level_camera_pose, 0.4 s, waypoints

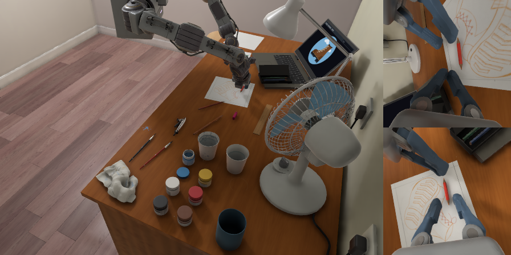R 243 704 1050, 23 82 52, 92 0 -40, 22. L 272 704 1114, 40 64 -66, -33 77 55, 0. Base. Camera 749, 1 68 73, 100 -1 0
R561676513523582552592500460022 L568676529540564434467577555000 B500500500

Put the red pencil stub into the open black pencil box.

R561680516524582552591500458022 L568681527538564434468576556000
